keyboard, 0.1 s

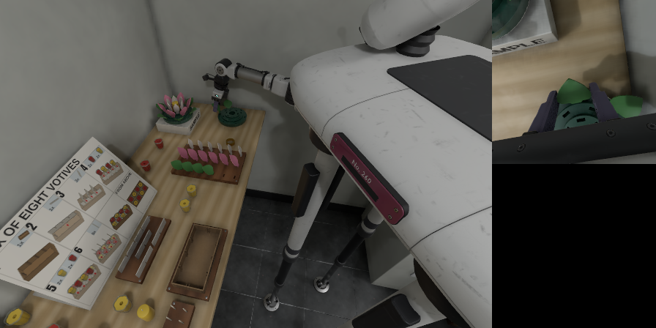R -157 704 1054, -25 97 7, 20 -2 98, 46. Base. Camera 768, 0 74 67, 100 0 0

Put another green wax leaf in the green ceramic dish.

> f2 x3
